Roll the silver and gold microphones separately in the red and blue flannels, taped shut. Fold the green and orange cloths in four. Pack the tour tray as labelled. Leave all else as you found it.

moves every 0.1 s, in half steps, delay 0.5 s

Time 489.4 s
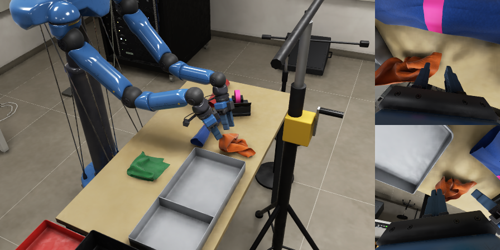C537 R521766572541591497473515595001e429732611 L536783611518589458556525579038e468734691

L499516498519492493500
L498518501513496496500
L498518501507498496500
L498518501
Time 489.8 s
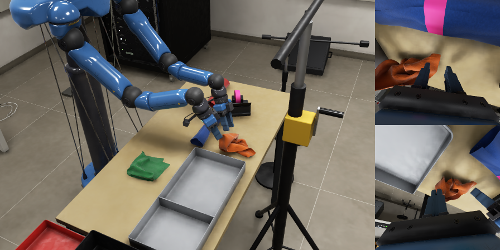C537 R521766573541591497473515595001e429732611 L536785611522591464554519582038e467733689

L500514500
L500512500
hold
hold
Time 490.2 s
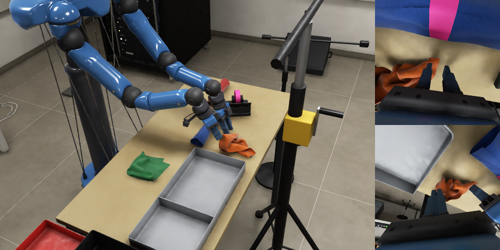C537 R521766572541591497473515595001e429732611 L536789610529593479550504586029e466729683

hold
L499498503
L498494501
L496492497
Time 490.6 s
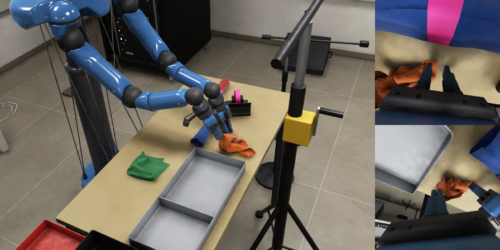C537 R521766573541591497473515595001e429732611 L536792610530593479550504587029e466728683

L494492492
L493498490
L494502492
L496506496
L497508499
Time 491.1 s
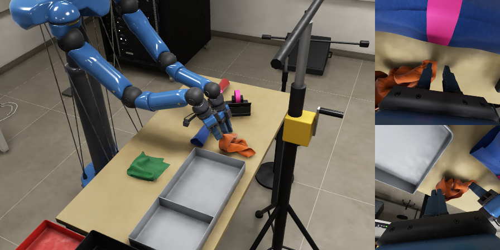C537 R521766572541591497473515595001e429732611 L536792611530593479550504587029e466729683

L498506501
hold
hold
L502502508
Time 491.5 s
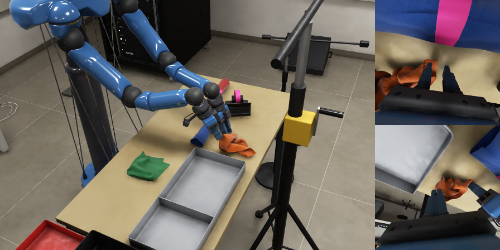C537 R521766572541591497473515595001e429732611 L534791609530593479550504587029e465728682

L504502513
L505502520
L508502525
L511502530
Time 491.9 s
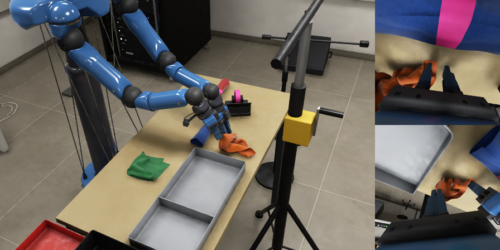C537 R521766573541591497473515595001e429732611 L534792609530593479550504587029e465728682

L510502533
L507502528
L507500523
L504492516
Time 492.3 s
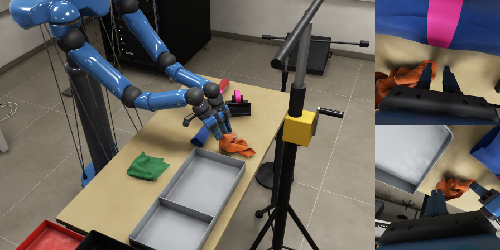C537 R521766572541591497473515595001e429732611 L535792611530593479550504587029e465730684

L501484506500500500503
L500476500
L496476497500500500505
L495478494
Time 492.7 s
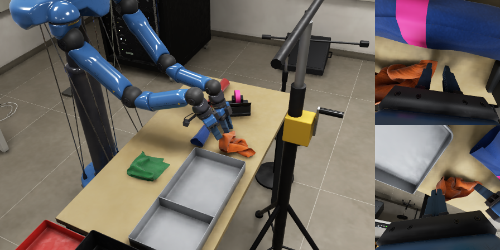C537 R521766573541591497473515595001e429732611 L537792617530593479550504587029e465734688

L496482491
hold
L499496498
hold
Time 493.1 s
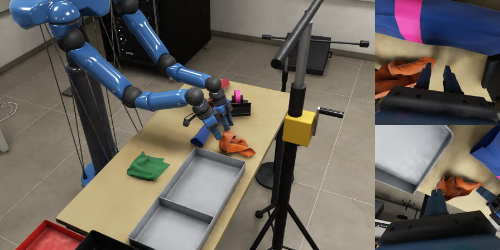C537 R521766572541591497473515595001e429732611 L537788619530593479550504587034e465736689

hold
L497504499502512499500
L496508497502522499500
L496510497500522500500
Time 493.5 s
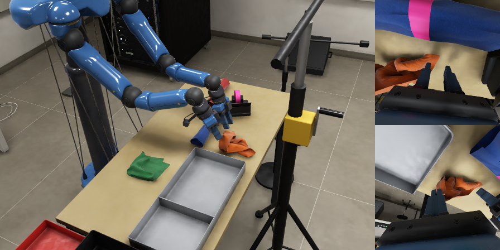C537 R521766572541591497473515595001e429732611 L537786618530593479550504587034e464735688

L496512497500520500500
L497518499500512500500
L497520499
L498520501
L500516500
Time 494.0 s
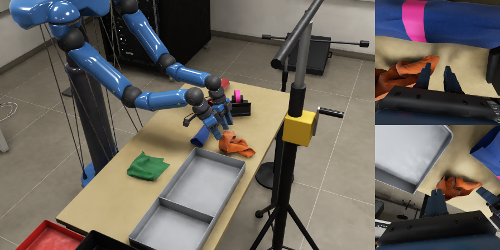C537 R521766572541591497473515595001e429732611 L536787617528593476559503581034e465735689

L500510500
hold
hold
L500504500500500500500
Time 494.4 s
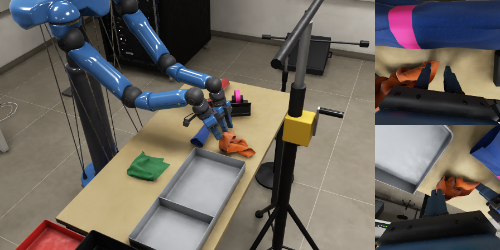C537 R521766572541591497473515595001e429732611 L536791617526593474564503576034e465735689

hold
L500504500500500500493
hold
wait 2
L500504500500500500495
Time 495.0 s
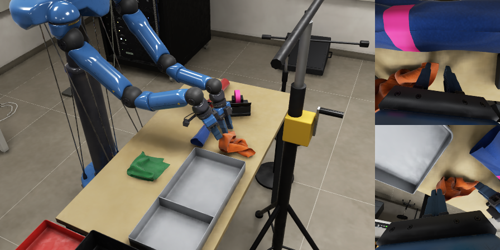C537 R521766573541591497473515595001e429732611 L536792617526593474564503576034e465735689

L497504499
L497504499500500500495
L496504497
L496504496501500502496
L496504496
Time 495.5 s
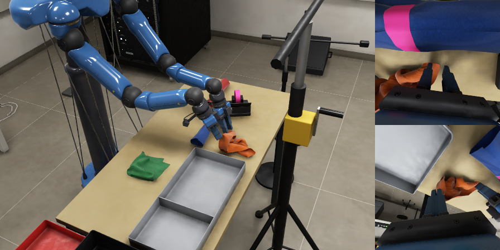C537 R521766572541591497473515595001e429732611 L536792616526593474565504576022e465735689

L496504496498500501494
L496504496498502501494
L496504497499502503495
L494504496497502504500
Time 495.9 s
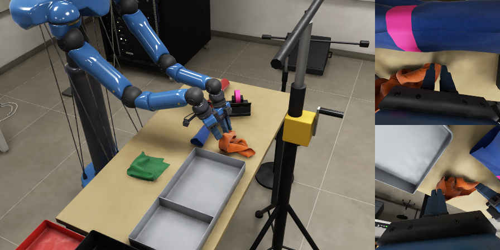C537 R521766573541591497473515595001e429732611 L535792616526593473565504576013e465735689

L493504495497502504500
L496504496497500504500
L496504496496500502500
hold
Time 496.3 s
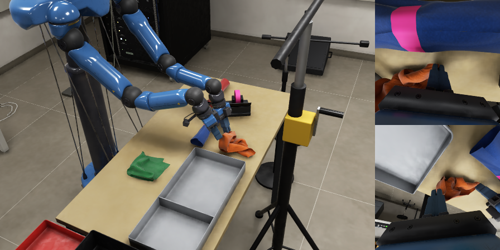C537 R521766573541591497473515595001e429732611 L535792615525593472565505576004e465735689

hold
hold
hold
hold
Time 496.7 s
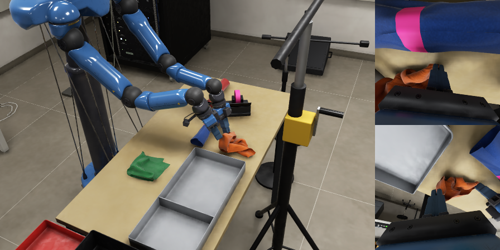C537 R521766573541591497473515595001e429732611 L534792614523593470566508575002e465735689

R500498500498498501500 L499496503501504502500
R500496500498496501500 L500488504499506503500
R500494500497494499500 L504480503498508501500
R500494500497492499500 L503476505498510501500
R498494501498490501500 L504476507500512500500
R498494501498490501500 L504478504501514497500
R498494501497490499500 L504478503502518495500
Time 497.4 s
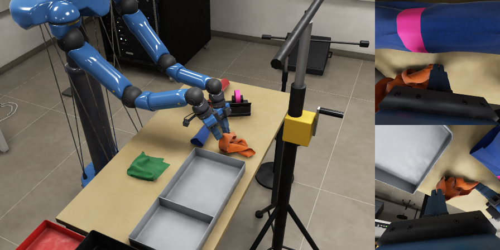C537 R521766572541591496473516595001e429732611 L533792614522593469567509574002e465735690

R496494500497490499500 L504478503504520494500
R496492500497488499500 L503478505504520494500
R496492500498486496500 L504476504503522492500
R494492501498486496500 L504478504504524491500
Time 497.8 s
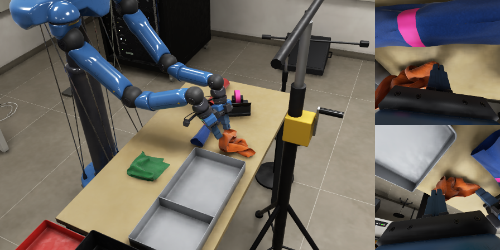C537 R521765572541591497468517593001e429731610 L534788615519592467571510570002e466735691

R494494501497488499500 L504478503504522491500
R496496502499492498500 L501488502502514495500
hold
R500500500500500500500 L501500502
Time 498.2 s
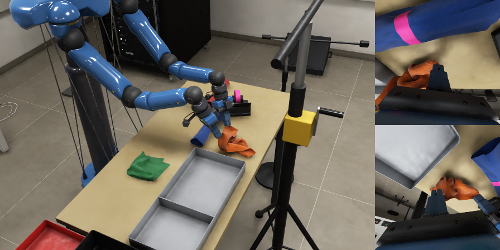C537 R521763573541591499460519589000e429732610 L535782616518592466581505558002e467735691

hold
hold
hold
hold
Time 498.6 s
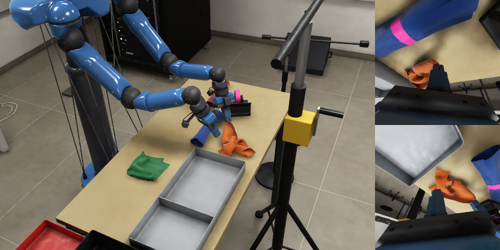C537 R520762573543590502452521585000e427732609 L536778617518592466589499545002e467735691

hold
R498500501500500500510
R497506504502506499507
R498514505504512500508
R498520510505516502500
R499524512505520502500
R497526513506522499506
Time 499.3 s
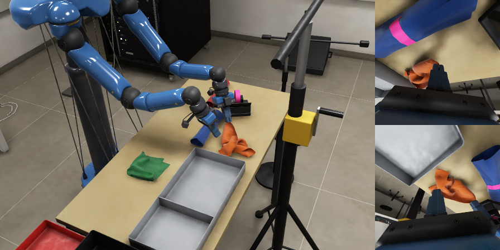C537 R520762573543590502452521585000e428732609 L536778617518592466589499545002e468735691

R497530513507524501509
R497532513507526501500
R496532513509526500503
R496530513509526500500
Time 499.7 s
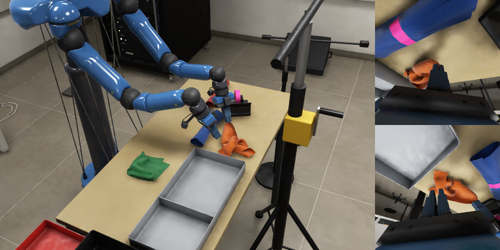C537 R519764573543590501458519588009e427734610 L536778617518592466589499545002e468735691

R497528513507526501503
R497528513507522501500
R498524510505518502503
R497518508504516500500
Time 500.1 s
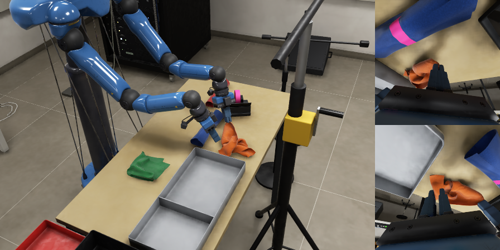C537 R519771576543590498474514595013e425737614 L536778617518592466589499545002e468735691

R496512506504512500500
R497506504
hold
hold
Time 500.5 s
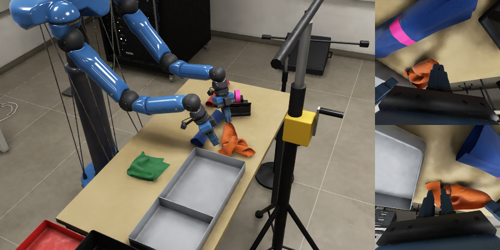C537 R518778579541591495495507600019e423740616 L536778617518592466589499545002e468735691

R507512501
R515524499
R517528498
R514528497
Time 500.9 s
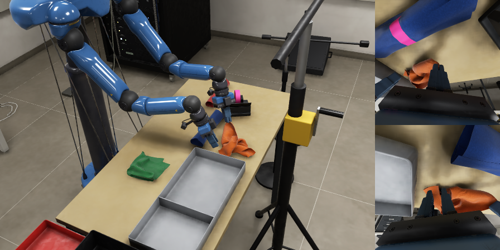C537 R518782580540591494504505600022e423741617 L536778617518592466589499545002e468735691

R513524498
R511520499
R506516499
R504510498
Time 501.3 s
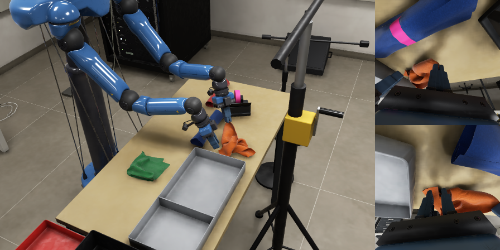C537 R520784580540591494504505600022e424740617 L536778617518592466589499545002e468735691

R502504499
hold
hold
R500500500
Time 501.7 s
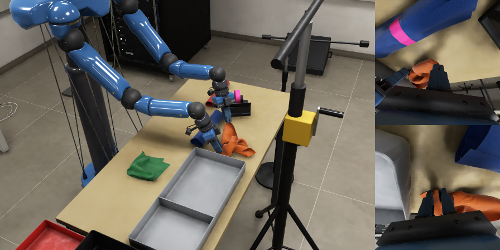C537 R523790580540591494504504600022e426737616 L536778617518592466589499545002e468735691

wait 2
R500500500499500503500
R500500500499500507497
R500500500499500507500
R499500498501500506492
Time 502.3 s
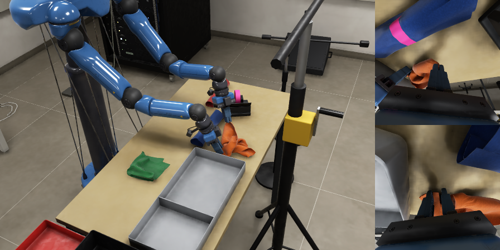C537 R523792580540591494504505600022e427737616 L536778617518592466589499545002e468735691

R498500496501500506500
R500498496500500504497
R500498496
R498498496500500500494
R498500496500500500494
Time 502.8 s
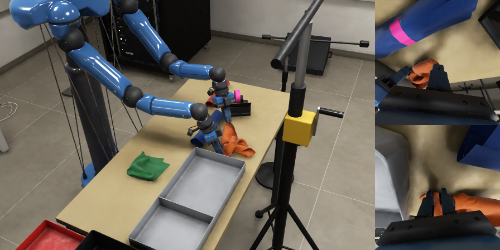C537 R523792580537593494504505600022e429735616 L536778617518592466589499545002e468735691

R500500496
R500498496
hold
R499498498
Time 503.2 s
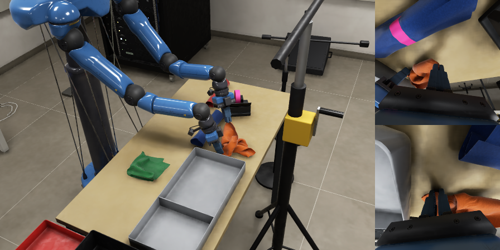C537 R523792579534594494503505600011e431732615 L536778617518592466589499545002e468735691

R499500498
hold
hold
R500498500
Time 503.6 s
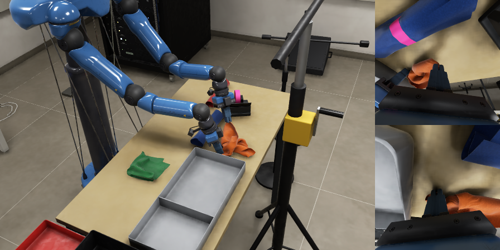C537 R523792578534594494503505600003e431732614 L536778617518592466589499545002e468735691

hold
hold
R500492500498498501500 L500498500502504499500
R500486500498496501500 L500496500503508496500
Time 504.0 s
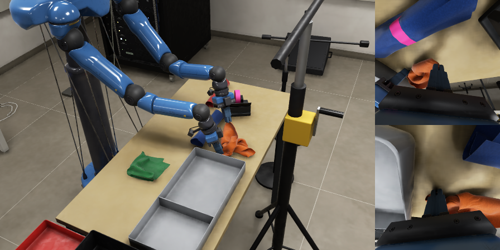C537 R523792577534594494503505600003e431732614 L536778617518592466589499545002e468735691

R497480499496492502500 L501496502504510496500
R497476499495488503500 L501496502504512496500
R497474499494488501500 L501492502506512495500
R496474497494486501500 L502492504508514494500
R496476497495484503500 L504490503508516494500
R495474498493482504500 L503488501508516494500
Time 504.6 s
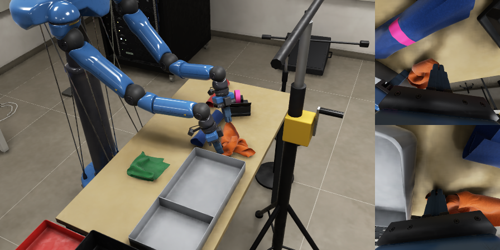C537 R523791577534594494502506600003e431731614 L536778617518592466591497542002e468734691

R494474496491478504500 L504486503508518494500
R493472495489476505500 L504486503510520493500
R491470496488474504500 L504484504510522493500
R491470496488470504500 L502482504511524490500
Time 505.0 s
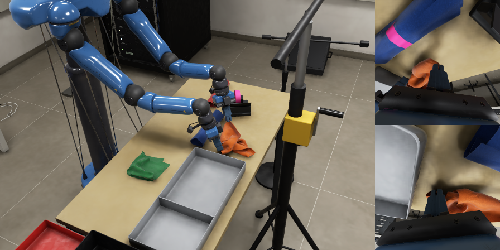C537 R523786577533594493494510599003e430732614 L537777617519593468594493534002e468733690

R488472495487470506500 L504480504511524490500
R488470495487472506500 L504480504511524490500
R488470495488472504500 L504480504512524492500
R490472494488472504500 L503480505510522493500
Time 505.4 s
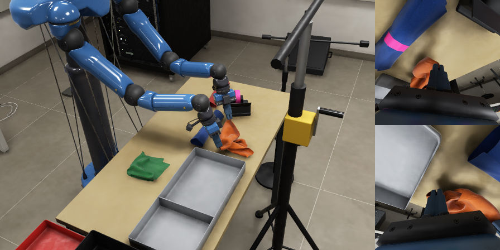C537 R521779576531595492476516596003e431732614 L538774618520594472597485519002e469731689

R491474496489476505500 L502480504508518494500
R489474496491478504500 L502482504508518494500
R489474496492480502500 L503480505508516494500
R489476496493484504500 L503480505507514492500
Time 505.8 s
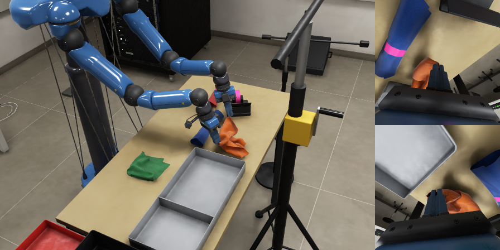C537 R519773575530595490454523586003e430732614 L539770619522595476597478499002e470730688

R489476496493484504500 L501478506506516495500
R490474498493482504500 L500478509506516495500
R487476497493484504500 L500478509506514495500
R489476496492484502500 L499480507506512495500
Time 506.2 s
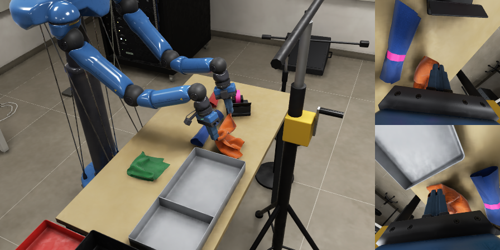C537 R517768574529595488440528575003e430732614 L539766619523595479595474484002e470728686

R487478497495484503500 L499478507506512495500
R490478498495486503500 L499478507506512495500
R492480497495490503500 L499482507504512496500
R492484497496490502500 L498484505505510497500
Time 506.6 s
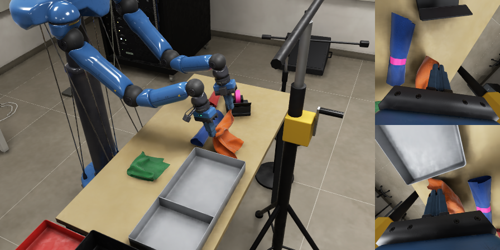C537 R515762573528595487428530562003e430732613 L540761621525595481590470470002e470728686

R493486499496492502500 L498488505504506498500
R494492501498496501500 L499490503502504499500
R497496499 L499494503
hold
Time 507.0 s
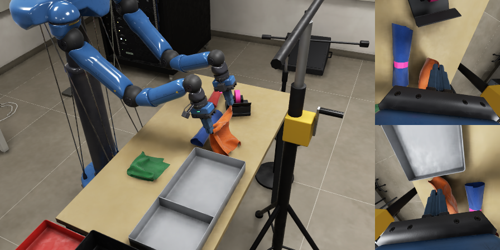C537 R512757572528595485421532553003e429732613 L540757622527595483586468461002e470728686

hold
hold
hold
R498498501
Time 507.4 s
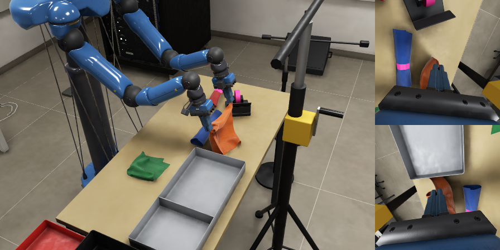C537 R511754572528595484418532547003e429732613 L539754623528595484583468454002e470727686

R498490501e498494501 L500490500e498494501
R498480501e498482501 L500478500e498482501
R500468500e498468501 L498466501e498470501
R498458501e500460500 L498458501e500462500
R498448501e502458499 L498450501e502458499
R500452500e502460499 L500454500e500460500
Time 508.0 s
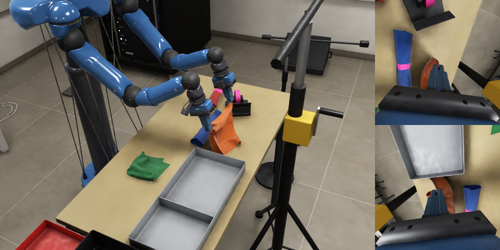C537 R511754572528595484418532547003e429732613 L539754624528595484583468454002e470727686

R500460500e500462500 L500460500e500462500
R500464500e498464501 L500464500e498464501
R500462500e498464501 L500462500e498464501
R500462500e498464501 L500462500e498464501
